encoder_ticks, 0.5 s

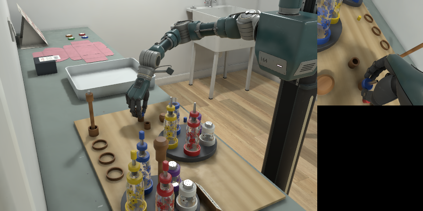R joints 61 63 -74 104 71 -47 7, 546 -202 48, -1 0 -100, 82 57 -1, 23, tips 15 26 124, 24 63 126, 6 64 125, -10 40 66, -22 39 60. Torso joints 623. Base. Camera 931 747 621, -39 -79 -47, -90 44 0
2744,2767,1208,3233,2858,1511,2127,23,15,26,124,24,63,126,6,64,125,-10,40,66,-22,39,60,623,0,0,2048

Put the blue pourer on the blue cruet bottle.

2769,2774,1223,3254,2873,1475,2135,5,17,47,117,22,53,122,6,54,121,-10,40,61,-20,40,55,623,0,0,2048
